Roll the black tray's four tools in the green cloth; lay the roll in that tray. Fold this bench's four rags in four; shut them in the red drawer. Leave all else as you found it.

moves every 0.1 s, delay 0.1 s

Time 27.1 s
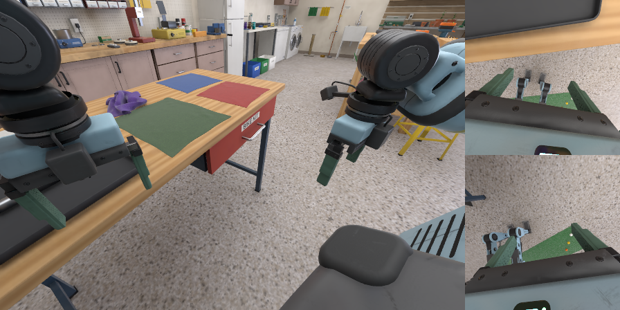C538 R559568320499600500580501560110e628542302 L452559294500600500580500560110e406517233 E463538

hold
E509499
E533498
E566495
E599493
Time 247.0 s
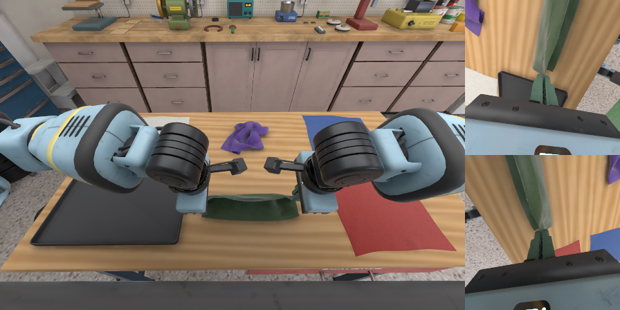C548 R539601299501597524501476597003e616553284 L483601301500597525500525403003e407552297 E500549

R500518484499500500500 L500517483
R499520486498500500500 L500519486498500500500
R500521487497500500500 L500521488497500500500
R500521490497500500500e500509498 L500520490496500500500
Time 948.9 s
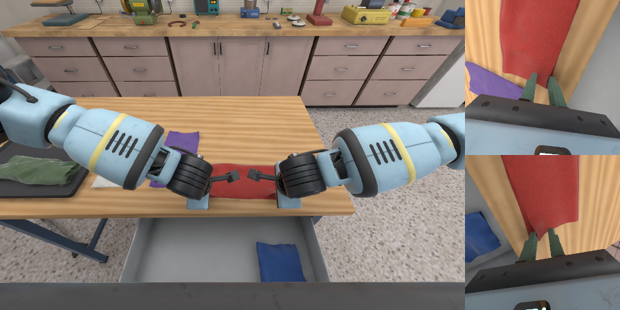C548 R535620316503593536500464593023e605539292 L480620319497593536499536407024e415530299 E500549

R500498483487500501500 L500498483487499500500e498496499
R500496486488500500503e500494499 L500496486488500500500e498495499
R499491491490500500500 L500491491490500500500
R499485495492500500500 L499485496492500500503
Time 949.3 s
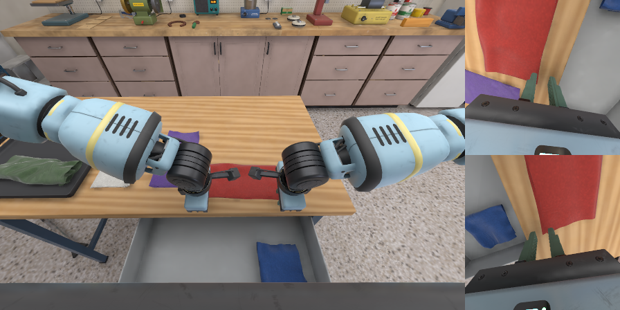C548 R535618310503598518500482598026e605536292 L480618312497598518499518402024e413528298 E500549

R500485496494500500500 L499485497494500500500
R500486498496500500500 L500486498496500500500
R500492499 L500492499
R500498500499500500500
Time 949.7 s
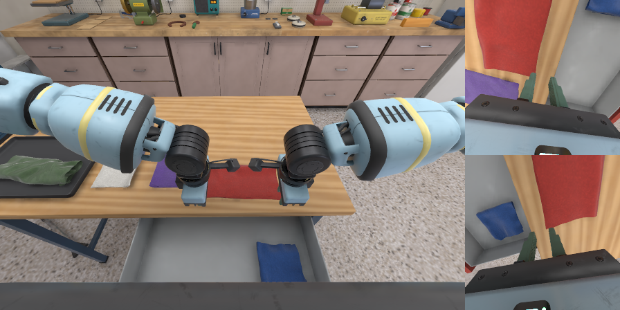C548 R535612308503599510500490599026e606534291 L480612311497599510499510400027e412526297 E500549

R500500500 L500500500
hold
hold
hold
R499498504499498500503 L501498498499498500503
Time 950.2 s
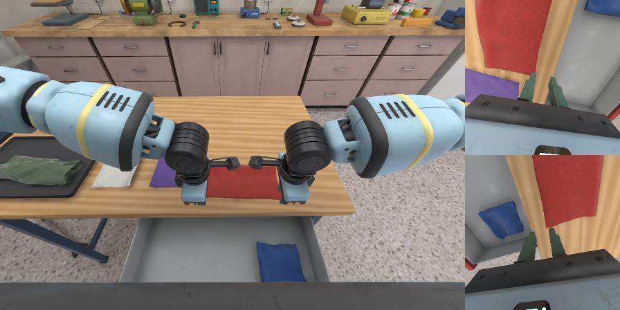C548 R535612308503599510500490600026e606534291 L480612311497599510499510400027e412526297 E500549

R498496507498495501507 L502496496499495499507
R497494510498492501500 L503494494498492498500
R496493512497491501505 L504492493498491497505
R495492514497489501500 L505491493498489497500
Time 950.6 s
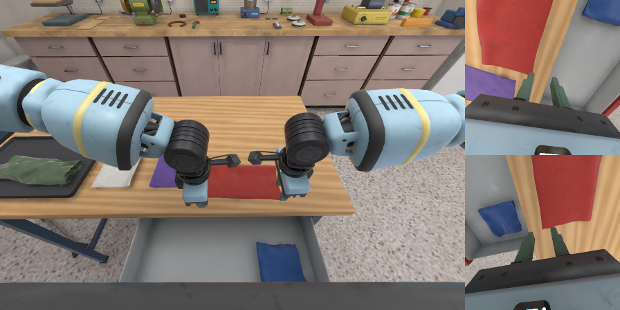C548 R533609313500600506488494599038e605533291 L481609308500600507512507401039e411525297 E500549

R494491516497488502506 L505491492497488497505
R493491516496487502500 L505492492497487497500e498494498
R493492516496486502505 L506492493497487497505
R493493516497486502500 L507492494498486498500
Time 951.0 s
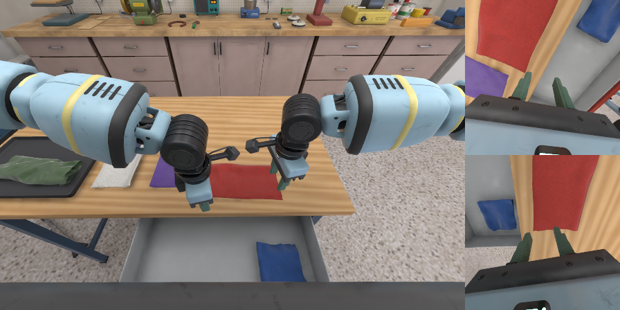C548 R531606320497600501471498596049e603533293 L483606305503600504529503404049e411524296 E500549

R493494515497486502503 L507494496498486498504
R493495513498487501500e490499505 L507495498499487498500
R492497513498487501504e490499505 L507497500499488499504
R491497513498487501500 L507497501500487499500
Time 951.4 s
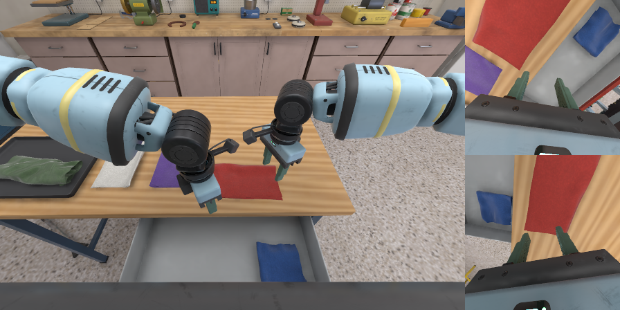C548 R528604325495600497453501588056e599533295 L487604304505600502547500412057e412523296 E500549

R491497513498487501504 L508497503501487499504
R490498512499487501500 L510497504501487499500e509493501
R489499513499486501504 L511498504501486499503e512495502
R488498513499486502500 L511498505502486499500e510496502
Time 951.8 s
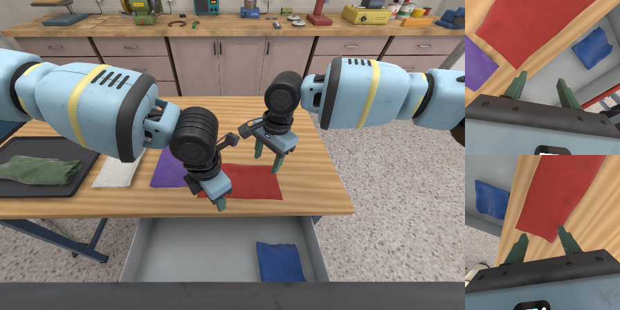C548 R523603332495600494436501577064e593535298 L491603306505600505564500423064e416521297 E500549

R488499512498486502503 L510500505502486499503
R488497511499486501500 L511498507502486499500
R488498510499486501500 L511498507502486498500
R489499509499486502500 L511499506502486498500
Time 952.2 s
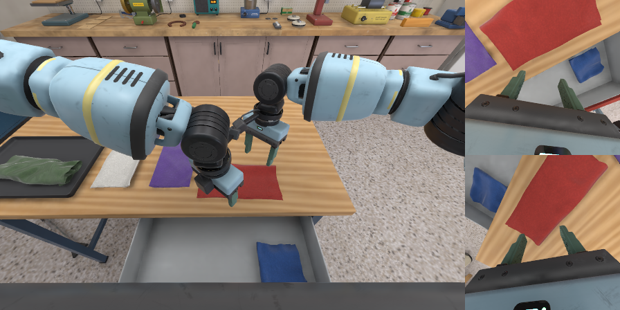C548 R518602336494599490421502561067e586536300 L495602308506599509579501438067e420520298 E500549

R489499509499486502503 L510499507502486498503
R490500506498487502500 L510499507502487499500
R490500504498487502500 L509500506502487499500e511496501
R491501503499487502500e487500502 L508501506501487498500e510496502
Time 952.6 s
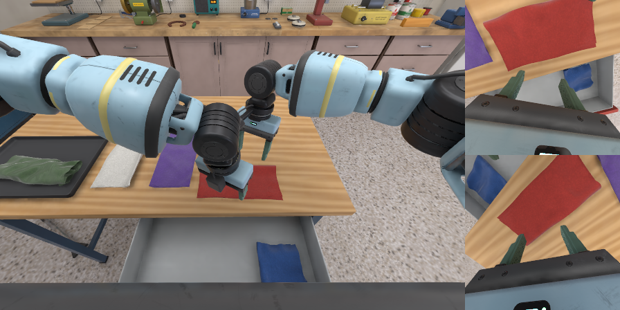C548 R514601339494599486410500544070e580539301 L499601310506599513590501456070e425519298 E500549

R491502502499487501500 L508502506501487498500
R491503502499486501500 L507503507502486499500
R491508500499486501500 L507507508502486500500
R492507501499486500500 L507507509501486500500
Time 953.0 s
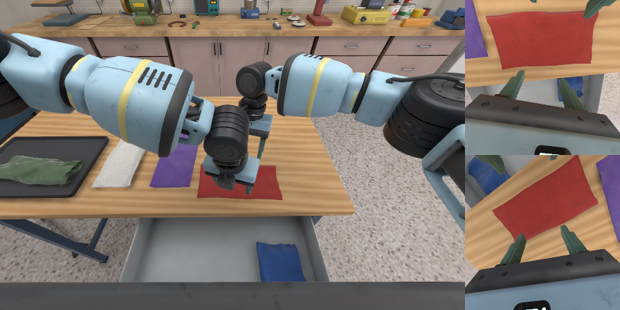C548 R510604340495599484403499525070e574540302 L503603314504599516597500475070e429520300 E500549

R493508500498487500500 L506508508501486500500
R493508500498488500500 L505508507502488500500
R495507500499489500500 L505508506502490500500
R496506500499492500500 L504506505501492500500
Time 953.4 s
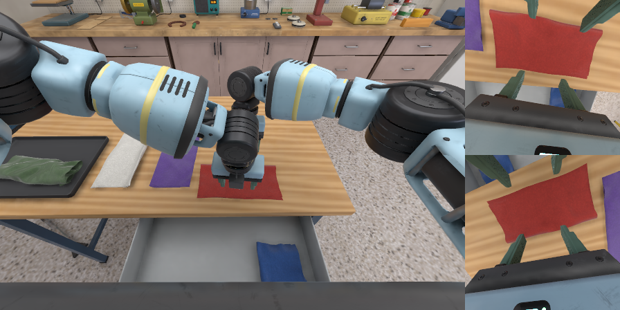C548 R507607340499598481400500506070e568543303 L505607317501598519600500494070e434522301 E500549

R497505500499494500500 L503504503501494500500
L501502502
L500501501500499500500
hold
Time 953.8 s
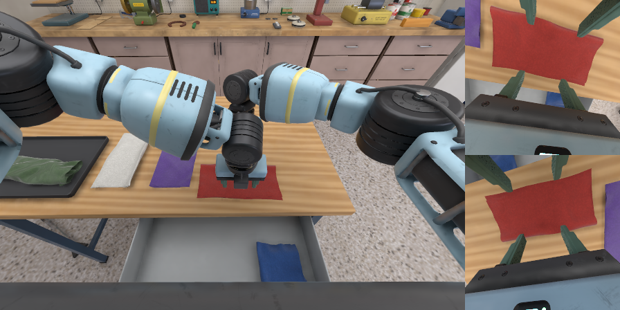C548 R506608340500598480400500501070e566544303 L506608318500598520600500499070e436523301 E500549

hold
R500503501 L500503500
R500507501 L500507500
R500512500 L501512501e504503501
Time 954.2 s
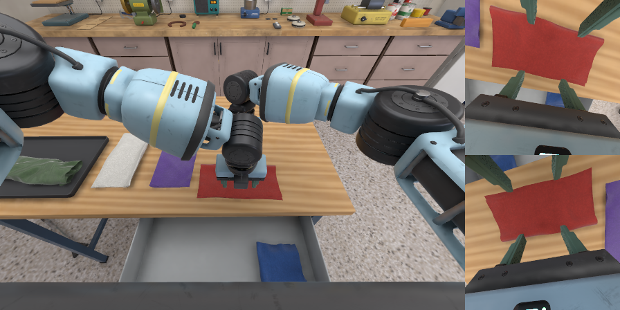C548 R506609340500598480400500501070e566545303 L506609318500598519600500499070e436524301 E500549

R500515500 L501514502
R500516500e497505500 L501515501
R499515501 L501516501
R499515500501500500500 L500516501
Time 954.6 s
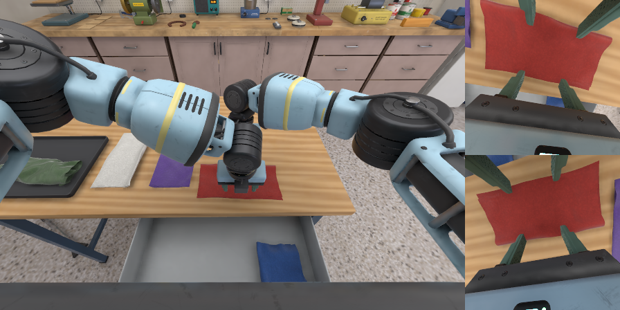C548 R506616340500598480400500501070e565548303 L506616319500598519600500499070e438527302 E500549

R500516499 L500515501
R500511500 L501511501
R499508500 L501508501
L500504501
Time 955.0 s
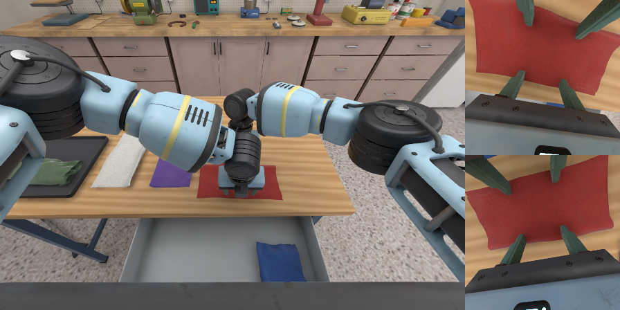C548 R506621340500598481400500501070e564551303 L506621319500598519600500499070e439530302 E500549

R500502500
L500500500
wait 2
R500502500 L500502500
R500504499 L500504501
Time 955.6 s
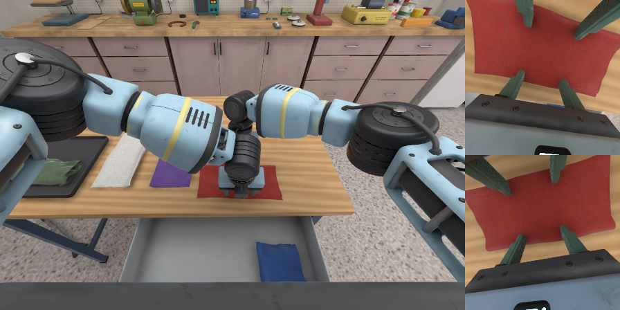C548 R506622340500598481400500501070e564551303 L506622319500598520600500499070e439531302 E500549

R500506499 L500505501
R500506499 L500505501
R500506499 L500506501
R500507499500499499490 L500505501501500500490
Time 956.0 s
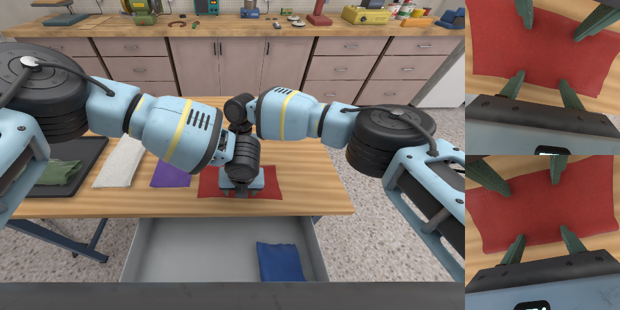C548 R506623340499598481400500501070e564552303 L507623320500598520600500499070e440532303 E500549

R500507499499499499490 L500505501500500500490
hold
R502506499 L500505500500500500500
R502506499499500499490 L499505500500500500490
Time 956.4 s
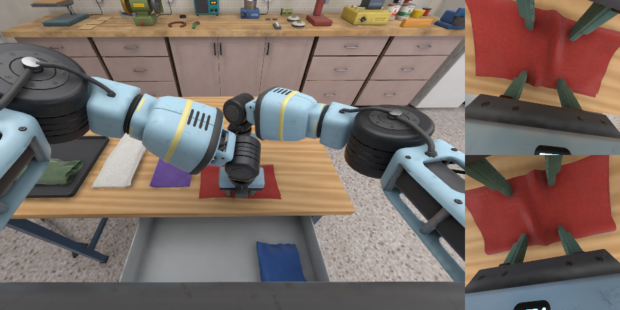C548 R505623340499598481400500500061e564553303 L507623320500598520600500499060e440532303 E500549

R502506499499500499490 L499505501500500500490
hold
L500505500500500500503
R502505500500500499492 L500505500500500500492
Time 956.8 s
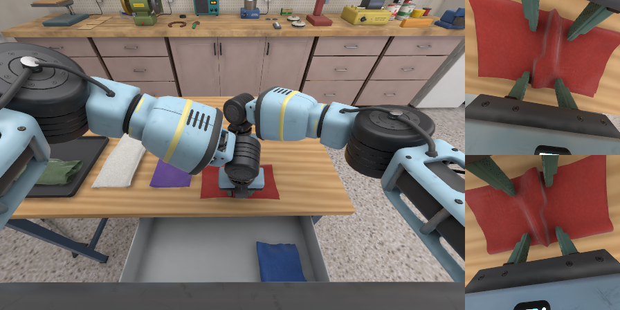C548 R505623340500598481400500500051e564553303 L507622320500598520600500499052e440532303 E500549

L500505500500500500490
R502506500 L499505500500500500496
L499505500500500500503
R501506500499500499490 L499505501499500500490
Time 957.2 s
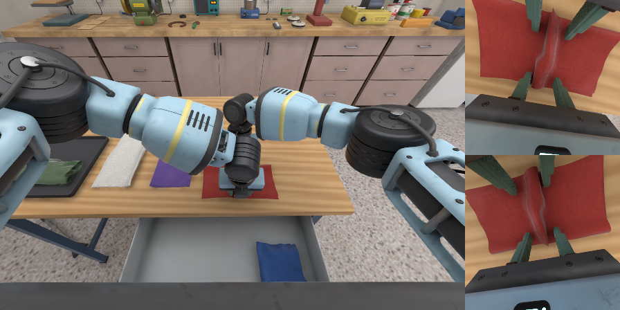C548 R505623340500598481400500500044e564552303 L507622320500598521600500500045e440532303 E500549

R501506500499500499490 L499505501499500500490
R501506500499500499503
hold
R502506499500500500490 L500506500500500500492
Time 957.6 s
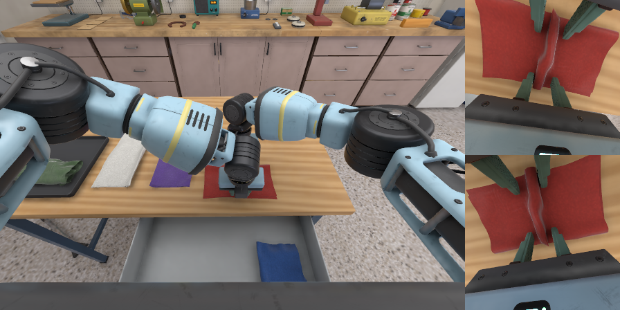C548 R505623340500598481400500500037e564553303 L507622320500598520600500500035e439532303 E500549

R501506499500500500490
R501506500499500499490
L499505500
R501506500499500500490 L499505500499500500490
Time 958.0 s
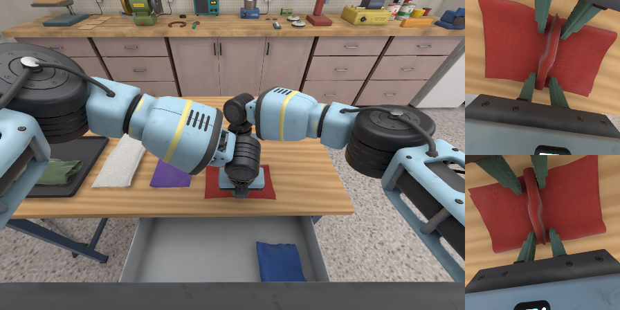C548 R505623340500598481400500500020e564553303 L507622320500598520600500500022e439532303 E500549

L500506500499500500490
R501506499500500499492 L500506500500500500490
L499505500500501500490
R501506500499500500494 L498505500500501500493
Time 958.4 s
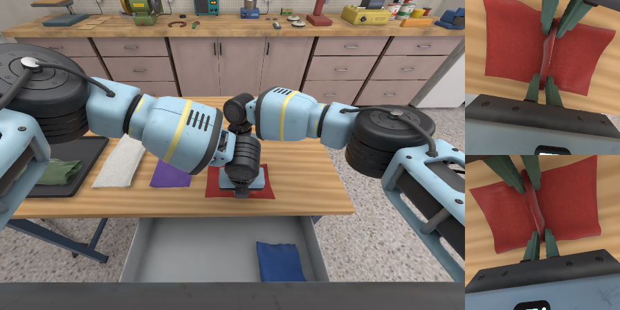C548 R505623340500598481400500500006e564552303 L507622320501598520600499499012e439532303 E500549

R501507500499500500494 L499506500500500501493
L499506500499500501494
R502506500 L498506500499500501494
L498506500499500500494
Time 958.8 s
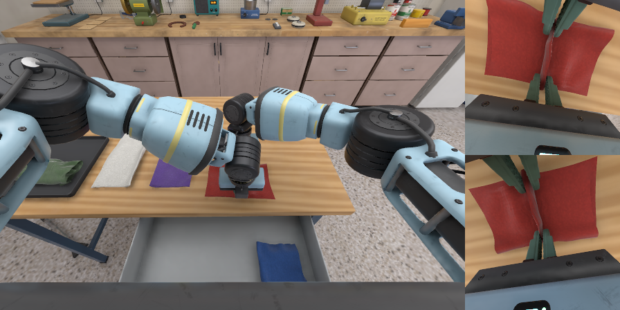C548 R505623340500598481400500500005e564553303 L507622320501598520600500499012e439532303 E500549

R501506500499501499490
hold
L498506500500500501500
R502507500500500500500
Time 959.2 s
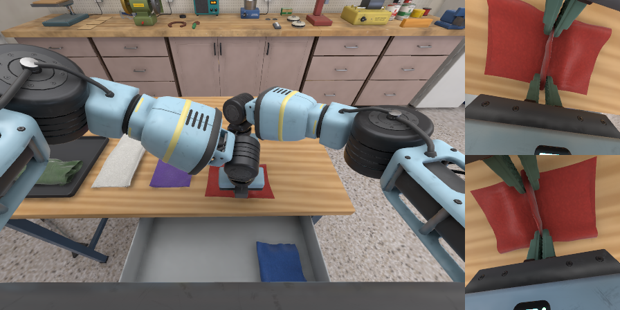C548 R505623340500598481400500501004e563553303 L507622320501598520600499499012e439532303 E500549

hold
hold
R501506500
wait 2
L498505500
R501504500
L499504500
R501503500 L498503500
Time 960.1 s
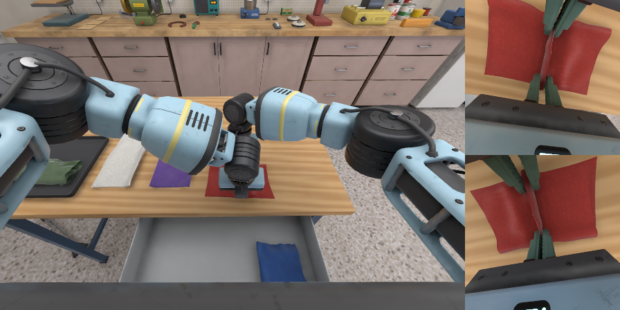C548 R505623340500598481400500501004e564553303 L507622320501598520600499499012e439532303 E500549

hold
R501502500 L499502500
hold
R501501500 L499501500
R501500500 L499500500
R501498500 L499498500
R500494500 L500494500
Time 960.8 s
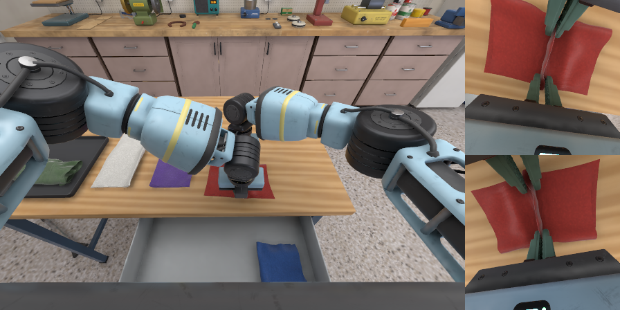C548 R506623340500598481400500501004e564552303 L506622320500598520600500499011e439531303 E500549

R500491500 L500491500
R500488500 L500488500
R500487500 L500487500
R500491500 L500491500
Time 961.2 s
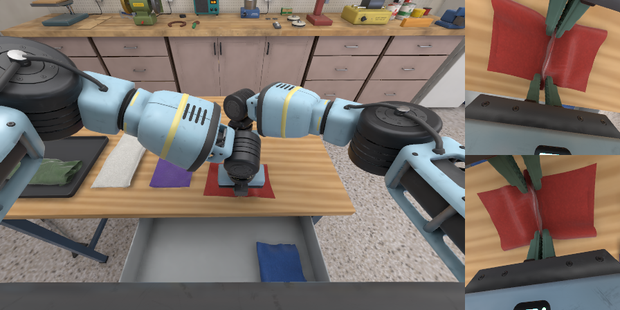C548 R506618340500598481400500501004e565550303 L507618320500598520600500499011e438529302 E500549

R500497500
hold
hold
hold
R500505500 L500505500
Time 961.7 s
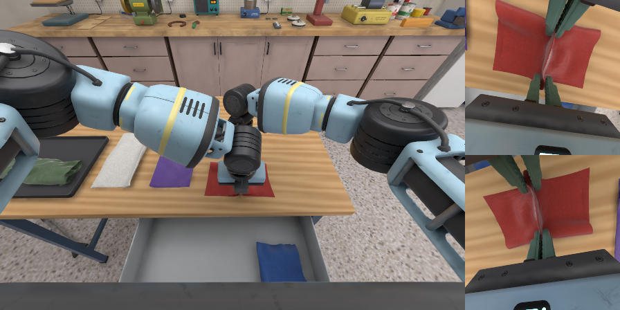C548 R506617340500598481400500501004e565549303 L506616320500598520600500499011e438528302 E500549

R500510500 L500510500
R500512499 L500511500
R500510499 L500509500
R500507500 L500506500
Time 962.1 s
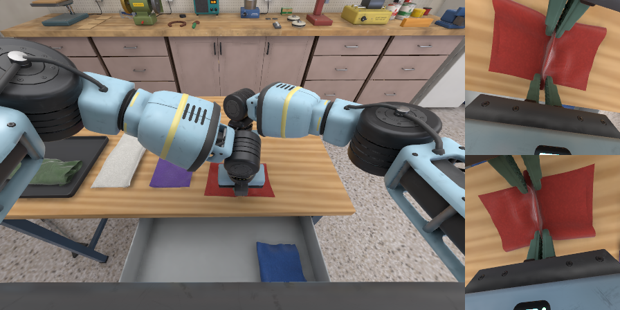C548 R506621339500598480400500501004e565552303 L506620320500598520600500499011e438531302 E500549

R500504500 L500504500500500500513
L497502500
R500501500 L495501500
L496500500
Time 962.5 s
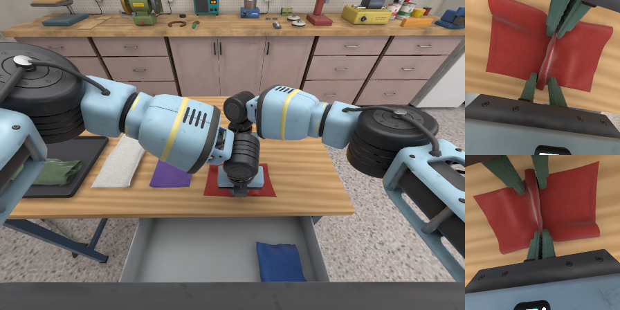C548 R506622340500598481400500501004e565552303 L505621320500598520600500499024e437532303 E500549

hold
L500501500
L500502500
hold
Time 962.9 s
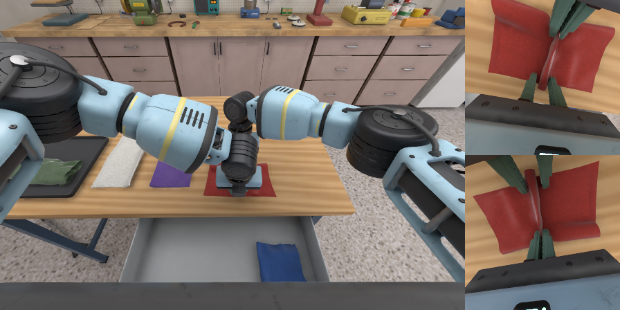C548 R506622340500598481400500501004e565552303 L505621320500598520600500499024e437532303 E500549

hold
hold
L500502500
L500503500
L500504500
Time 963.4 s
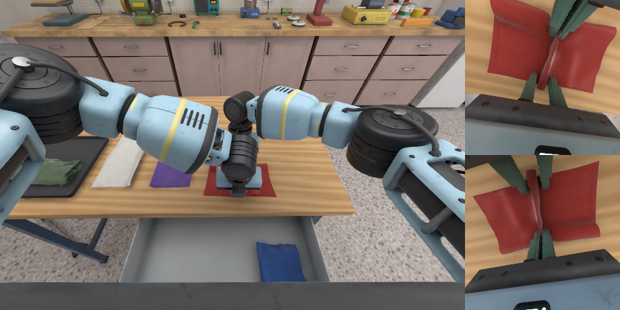C548 R506622340500598481400500501004e565552303 L505622320500598520600500499024e437532303 E500549

L500503501
L500504501
hold
L500504501500500500490
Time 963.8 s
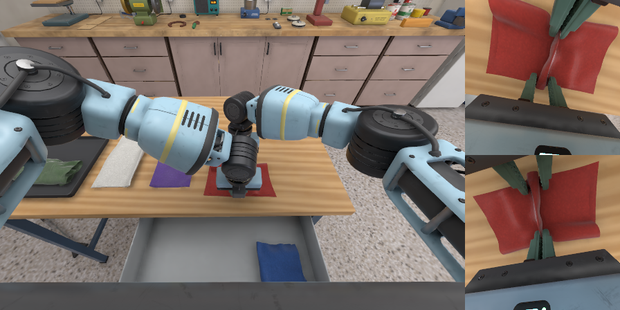C548 R506622340500598481400500501004e565552303 L505623320500598520600500499024e437533303 E500549

L501504501500500500490
L501504500500500500494
L501503500
L502504500500500500493
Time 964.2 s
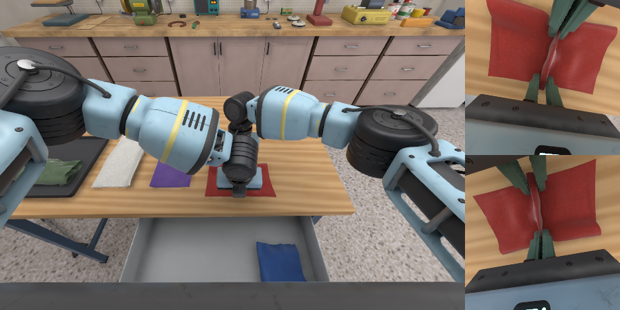C548 R506622340500598481400500501004e565552303 L505622320500598520600500499014e438533303 E500549

L504504500500500500493
L504503500500500500494
L502503500499500500494
L501504500499500500494
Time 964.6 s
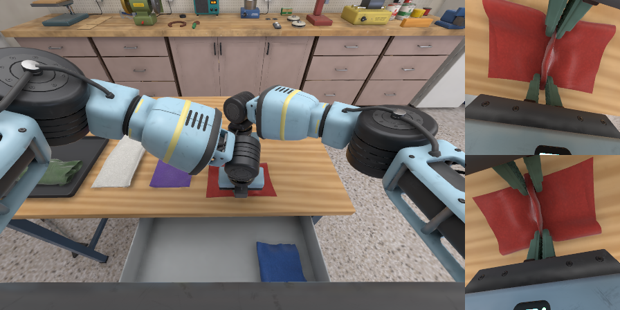C548 R506622340500598481400500501004e565552303 L507622320500598520600500499013e439533303 E500549

hold
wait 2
R500497501 L500500499500500499500
R500493501 L500496499
R500489502 L500491499
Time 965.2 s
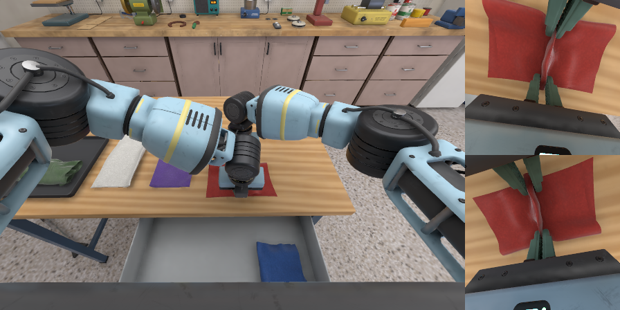C548 R506621340500598481400500501004e565552303 L506622320500598520600500499012e438533303 E500549

R500486501 L500486499
R500485501499499500500 L500484499
R500485501e499489501 L500484499
R500485500500500500500 L500484499500500500500
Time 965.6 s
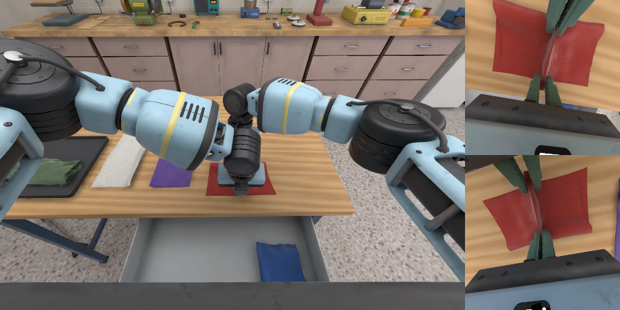C548 R506615340500598480400500500004e565548303 L507616320501598520600499500012e437529302 E500549

R500484500 L500483499
R500482500 L500482498
R500481500 L500481499e498487497
R500480500 L499481499e497485496
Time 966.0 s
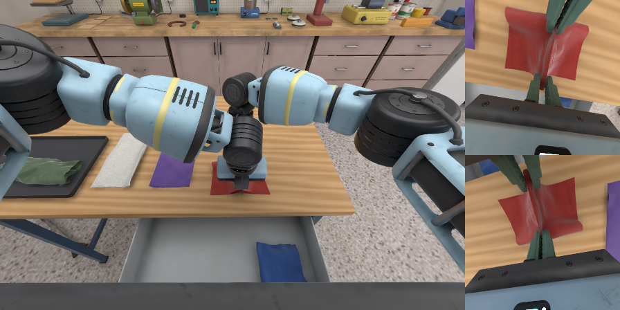C548 R506608340500598480400500500004e566544303 L507608319501598520600499499012e435524301 E500549

R500480500 L500481499
R500480500 L500481499
R500484499 L500483499
R500483500 L500483500
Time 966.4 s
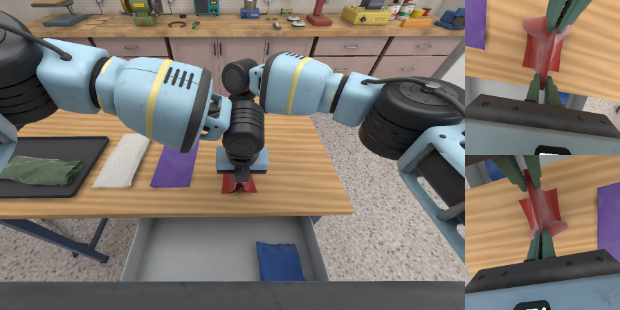C548 R506600340500598480400500500004e566540303 L506601319501598520600499499012e434520300 E500549

R500485499 L500485499
R500488499 L500489499
R500492500 L500492500
hold
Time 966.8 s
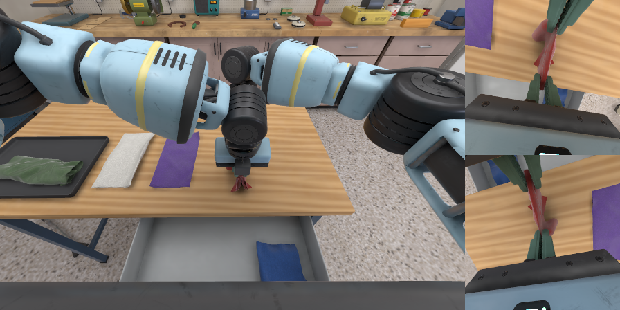C548 R506594340500598480400500500004e566538303 L506595319501598520600499499012e433518299 E500549

R500499500 L500498500
L500500500
hold
hold
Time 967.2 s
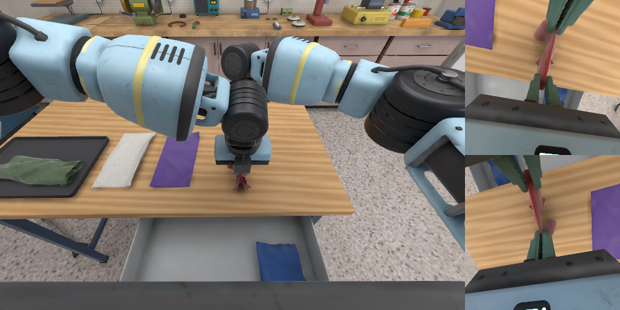C548 R506594340500598480400500500004e567538303 L506594319501598520600499499012e433518299 E500549

hold
hold
hold
hold
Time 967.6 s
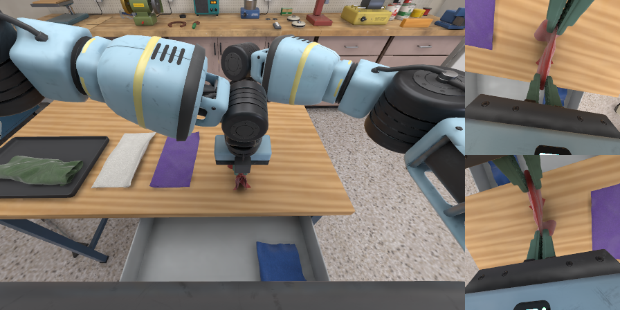C548 R506594340500598480400500500004e567538303 L506594319501598520600499499012e433518299 E500549

hold
hold
hold
L500500500500500500516
